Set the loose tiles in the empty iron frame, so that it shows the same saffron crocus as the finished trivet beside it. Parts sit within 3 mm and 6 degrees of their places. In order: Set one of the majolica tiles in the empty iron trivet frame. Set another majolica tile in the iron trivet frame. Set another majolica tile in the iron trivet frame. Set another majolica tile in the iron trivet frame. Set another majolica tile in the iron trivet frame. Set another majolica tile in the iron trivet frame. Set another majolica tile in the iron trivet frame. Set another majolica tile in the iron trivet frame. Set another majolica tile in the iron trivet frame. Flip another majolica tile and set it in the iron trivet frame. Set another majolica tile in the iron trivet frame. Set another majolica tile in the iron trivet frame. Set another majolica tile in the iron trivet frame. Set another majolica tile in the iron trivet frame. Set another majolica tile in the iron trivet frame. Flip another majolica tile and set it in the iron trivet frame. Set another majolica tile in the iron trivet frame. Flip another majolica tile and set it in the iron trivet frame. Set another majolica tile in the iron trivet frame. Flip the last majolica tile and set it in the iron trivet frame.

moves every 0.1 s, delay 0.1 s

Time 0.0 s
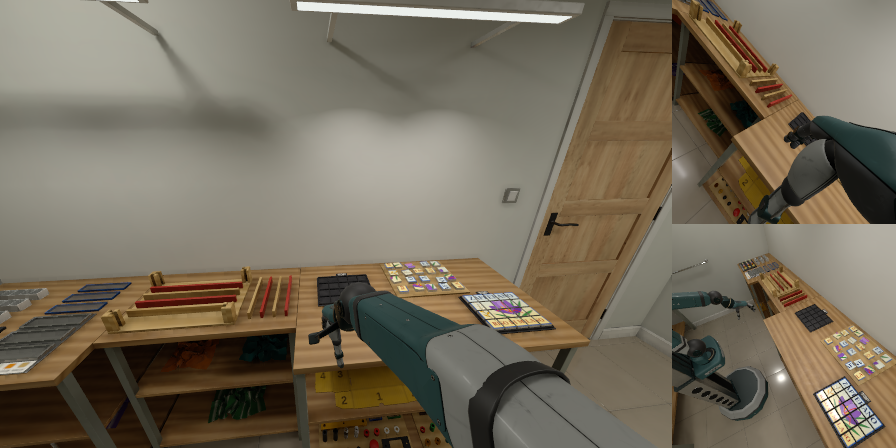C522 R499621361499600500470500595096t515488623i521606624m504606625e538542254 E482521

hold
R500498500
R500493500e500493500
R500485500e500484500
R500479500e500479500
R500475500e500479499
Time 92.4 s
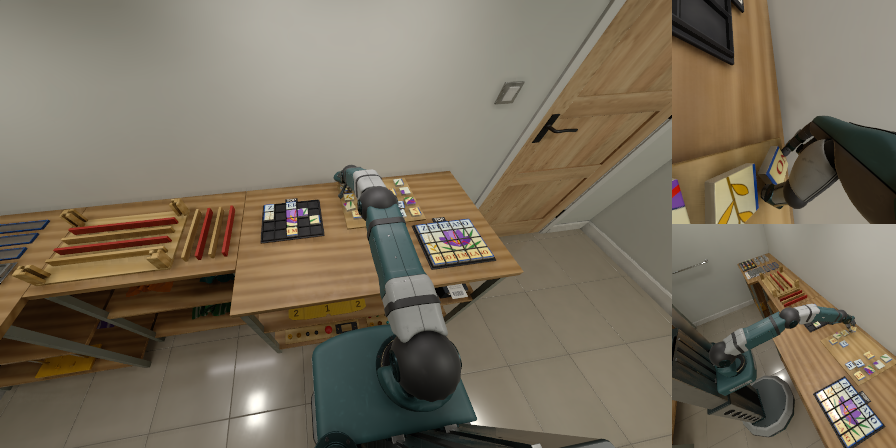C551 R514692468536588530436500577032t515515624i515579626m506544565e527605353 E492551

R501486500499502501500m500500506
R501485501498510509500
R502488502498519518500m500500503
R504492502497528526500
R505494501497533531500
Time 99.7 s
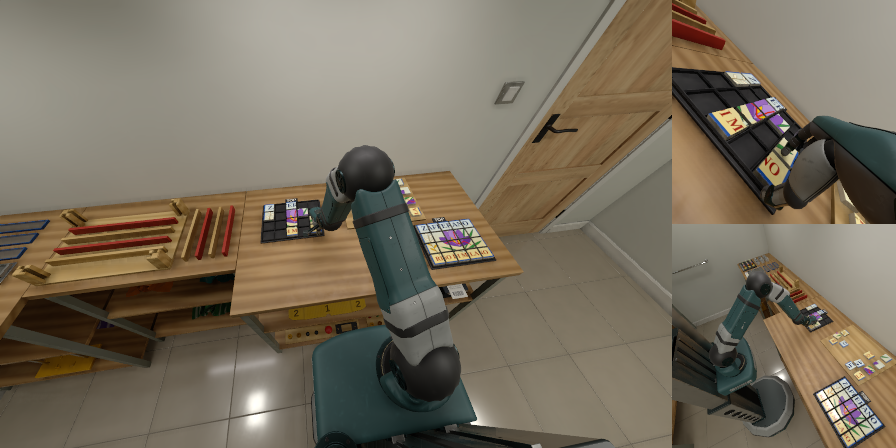C551 R480689403492599510468488594034t515513624i515580626m506543570e513564332 E492551

R533492507499513506500m500500503
R549493511499519509500
R559495513499523511500
R564497514499525511500
R566497514500525511500
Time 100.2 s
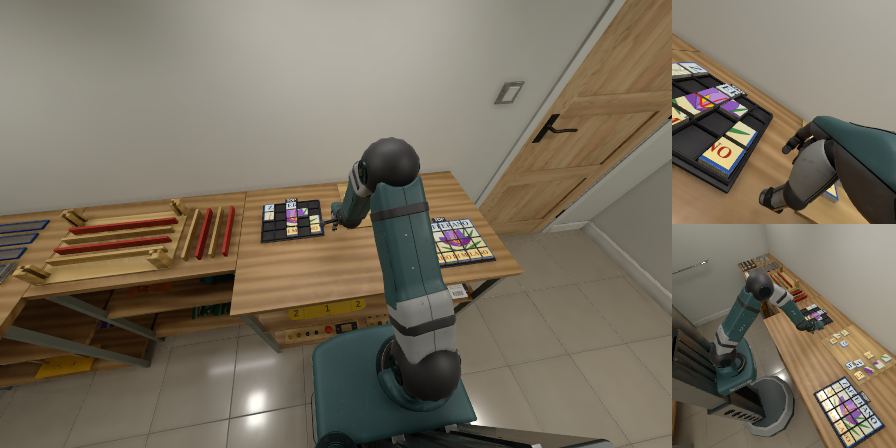C551 R502685408480597513500487599039t515510624i515584626m506543574e523560333 E492551

R566498513501525511500
R566500513502524512500
R567501513502524512500
R566502512502524511500
R566503512503523511500
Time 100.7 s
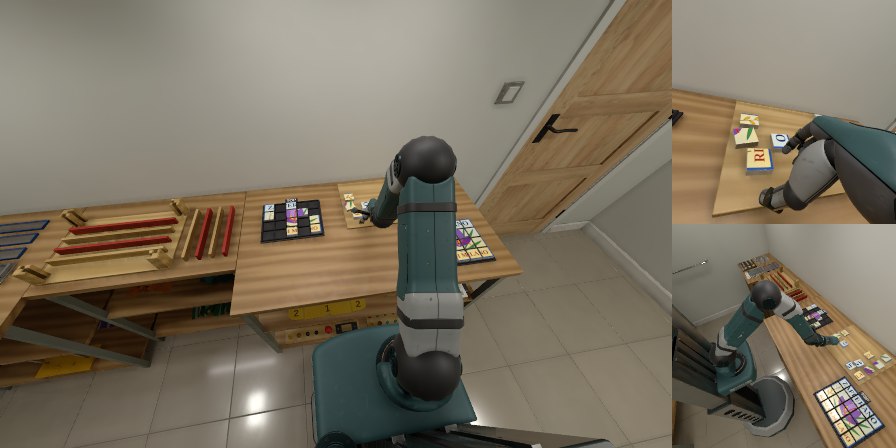C551 R535684415468591527546490588039t515510624i515584626m506543574e539561335 E492551

R566504512504523511500
R565506512504522511500
R562507511505521511500
R551507508504517509500
R537507506503512506500
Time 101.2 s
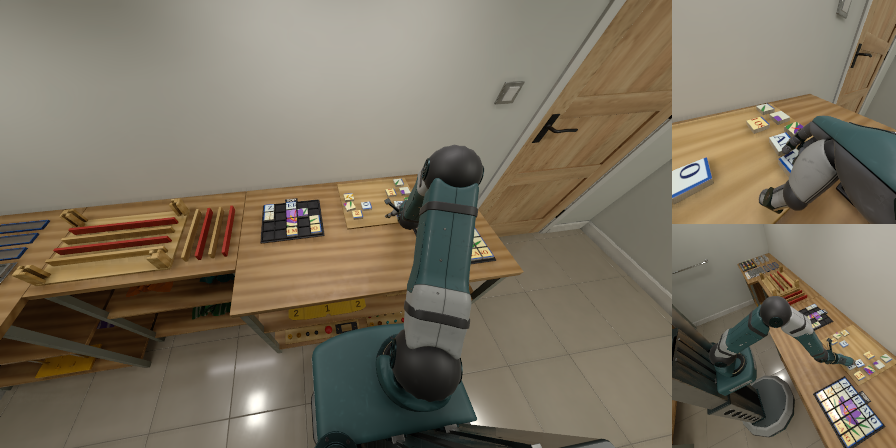C551 R567687422464581547578498563039t515510624i515584626m506543574e554567338 E492551

R520504503
hold
hold
R501500499500500500500
R501501500
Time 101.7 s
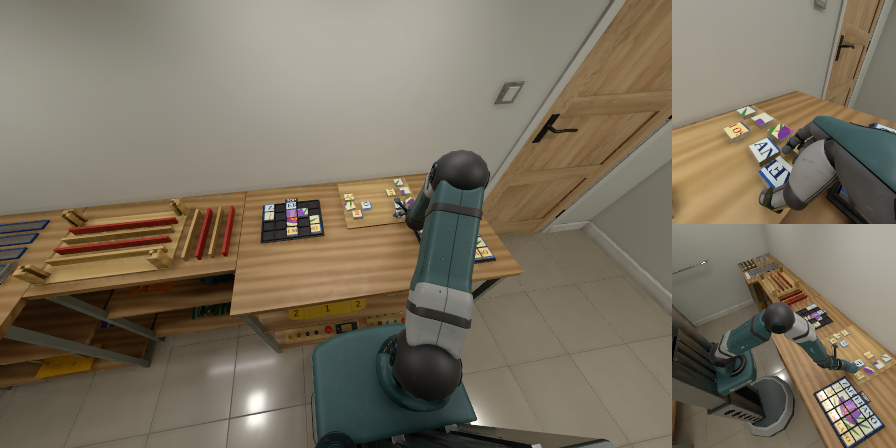C551 R574688423465579551582500557039t515510624i515584626m506543574e559570339 E492551

R501505500
R500510499t500503500i500497500
R500510499t501505500
R500506500
R500502500t500511500i500489500
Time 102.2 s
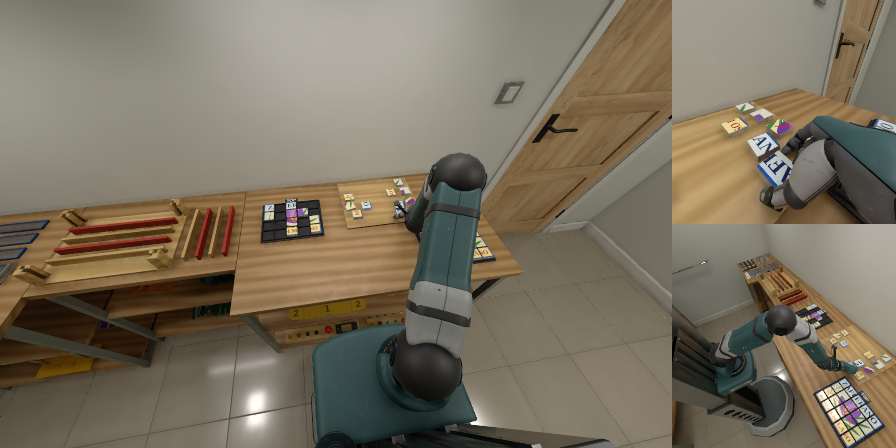C551 R574692423465579551582500557034t515513624i515581626m506543574e560573340 E492551

Rt500511500i500488500
Rt500506500i501494500
Rt500501500i501497499
Rt500505499i501493498m500500497
R500499500t501508498i501489498
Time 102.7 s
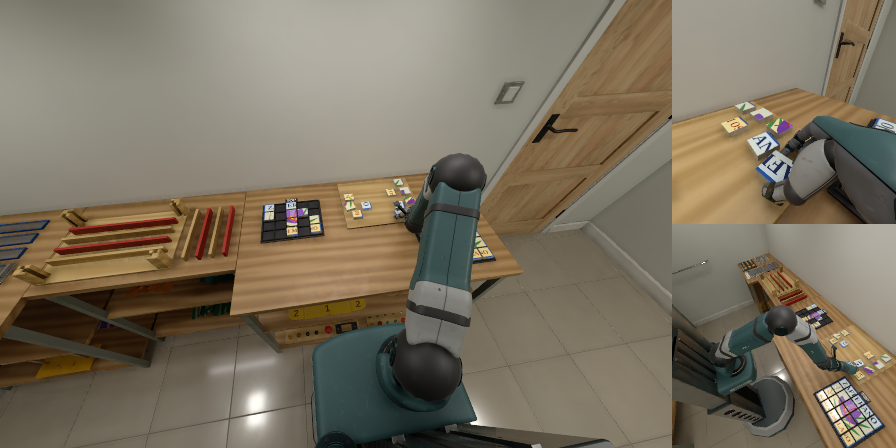C551 R574692423465579551582500557028t515517625i515576626m506543574e560573341 E492551

R500493500t501509498i501491498m500500497
R499486498500499499500t501512498i501489498m500500497
R496485486495494495500m500500497
R491489472489488489500m500500497
R486493460485481484500m500500497
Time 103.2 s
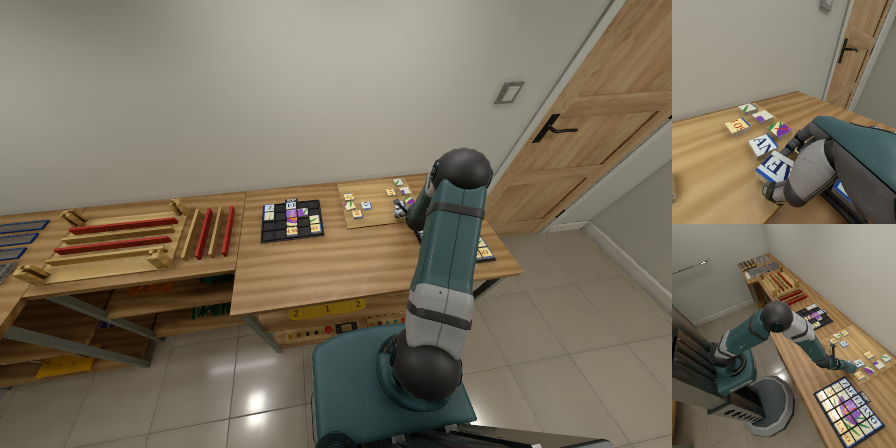C551 R573687419467583545579499561026t515518624i515574625m506544569e559569338 E492551

R484496454483477482500
R486500460485479485500m500500497
R489504470488484490500
R493509484493491495500
R497513495m500501498
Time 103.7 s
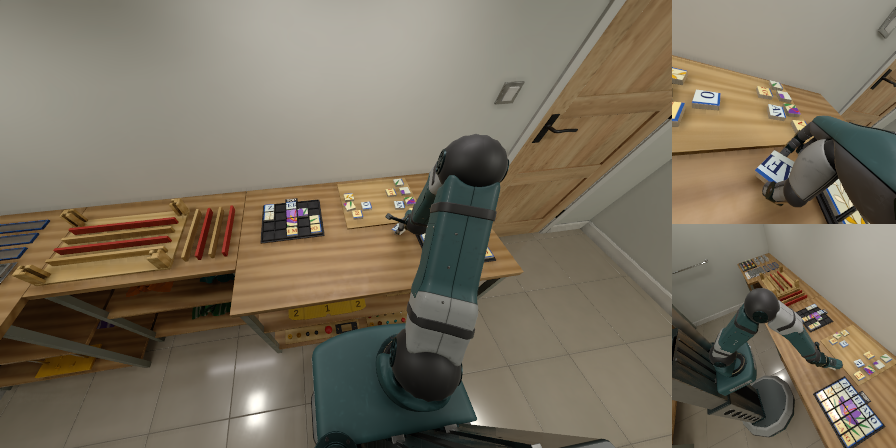C551 R567687398480597513554500584026t515518624i515574625m507544565e556557330 E492551

R499514500
R500512501
R500508500
R500506500500499499500
R499503501497489493500
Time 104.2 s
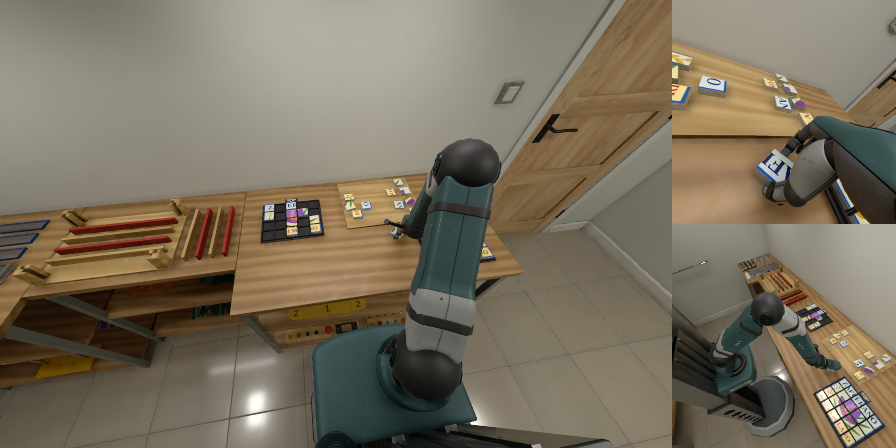C551 R567693398481597512553500585026t515519624i515574625m507545563e556561333 E492551

R498501502494481487500t501508499i500492499
R499500501495485490500t500503500i500497500
Rt500499500i500501500
Rt500497500i501503500
Rt500497500i501503500
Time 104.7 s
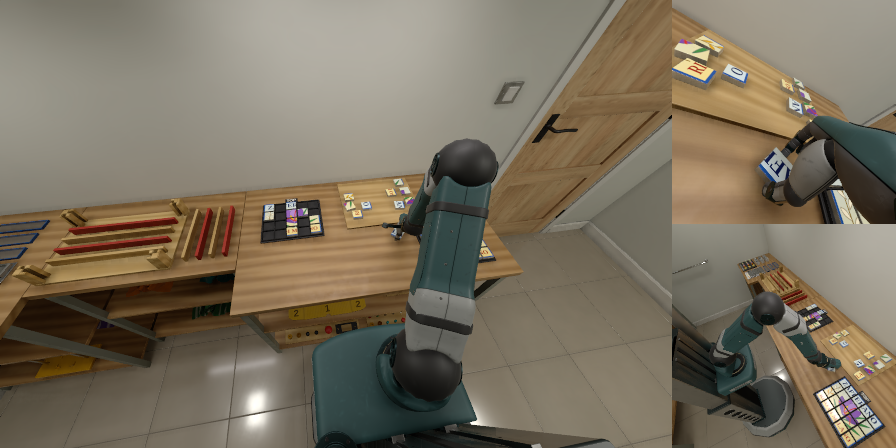C551 R567694398492600503536500593028t515518624i515576625m507545563e555561333 E492551

hold
Rt500498500m500499504
Ri500501500m500499507
R500498500t500497500i500503500m500498507
R500491500t500498500m500500506
R499484500499498499500m500500505
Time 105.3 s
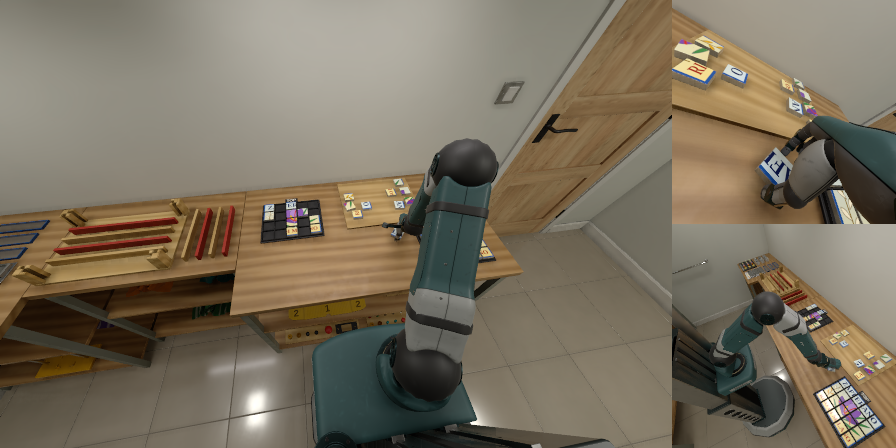C551 R567694398492600503536500593032t515514624i515579625m507543569e555561333 E492551

R498483501493490495500
R498487503487481491500
R497491504482471487500
R496493504479464486500
R496494503477461488500
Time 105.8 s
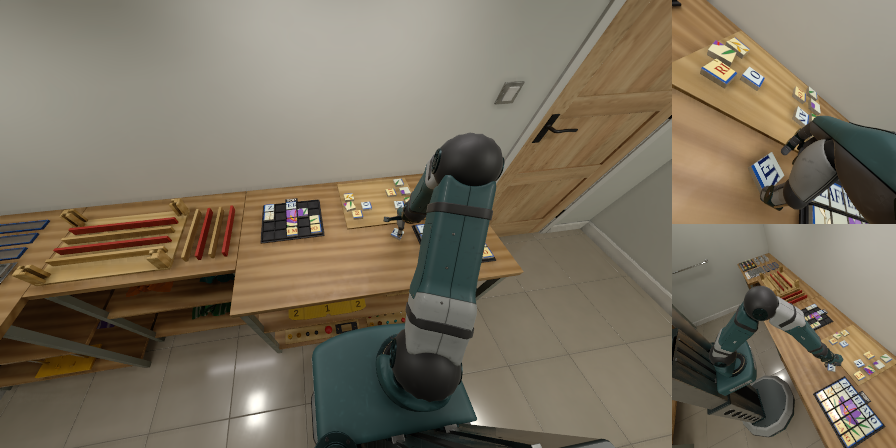C551 R566687398506599486511513599034t515513624i515581625m507543574e553557330 E492551

R496496502478459490500
R496497501479458492500
R496499500479458495500
R497500500480457497500
R498500499481457500500
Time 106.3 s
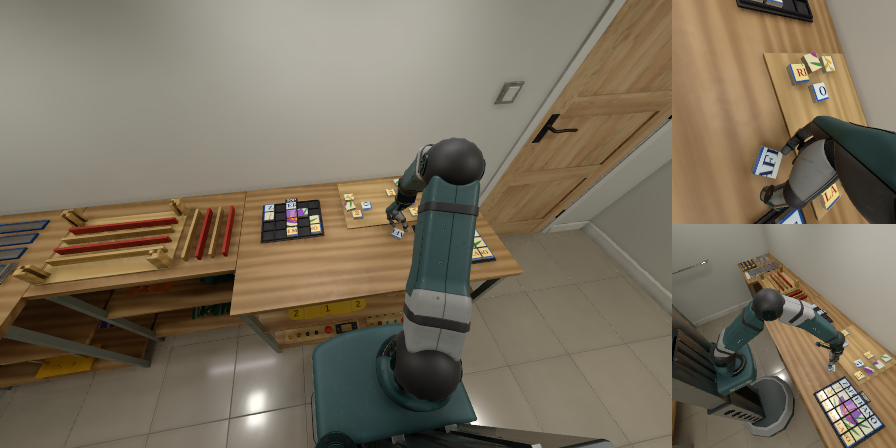C551 R566684398542585467449552569034t515513624i515581625m507543574e551563336 E492551

R498500498481457503500
R499501498481457506500
R500503499481457509500
R501503499481458512500
R501503499481459515500
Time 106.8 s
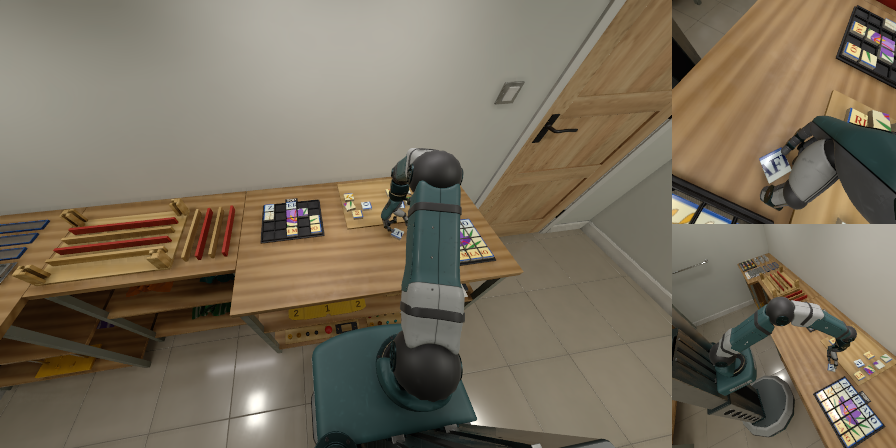C551 R566684398558579479419559500034t515513624i515581625m507543574e549574343 E492551

R501504499482460518500
R502506499483462521500
R503508499483465523500
R502509500486472521500
R501509501490480517500
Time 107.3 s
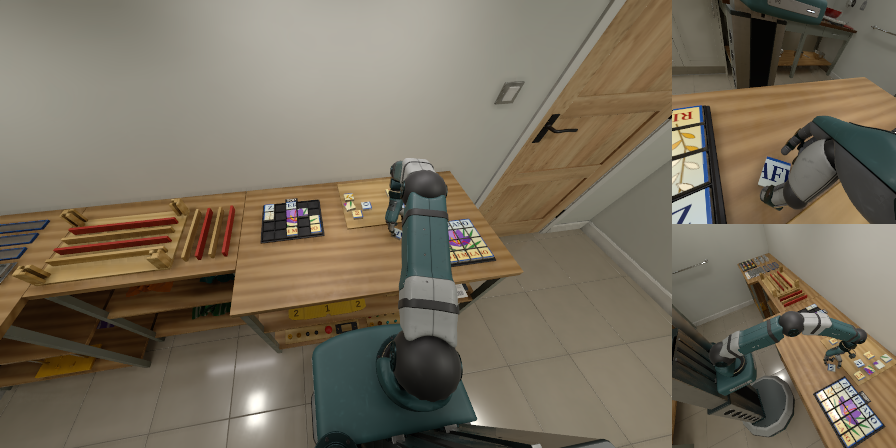C551 R567687398537592490438516424034t515513624i515581625m507543574e551593351 E492551

R499506500495490509500
hold
R499500500
R500500500500500500500
hold
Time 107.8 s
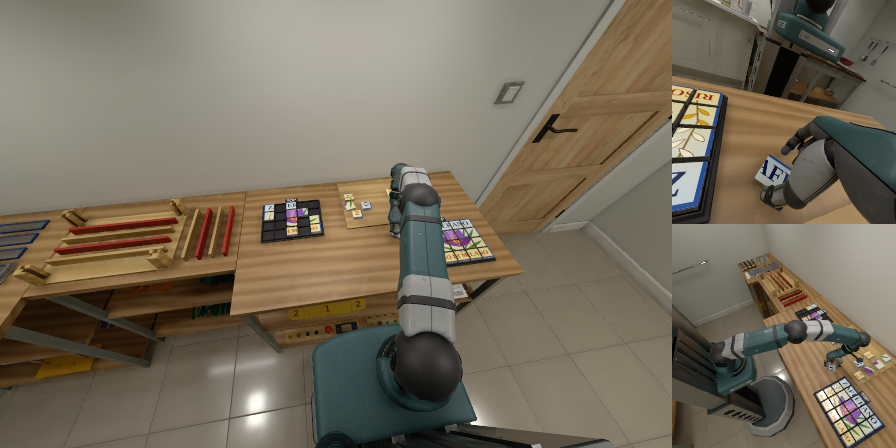C551 R566690398524596487451500413034t515513624i515581625m507543574e552602353 E492551

R500501500
R499505500501497502500
R499510500502495504500t500501500
R500509499t500505500i500496500
R501505500501499501500i500495500
R500502500t500512500i500488500
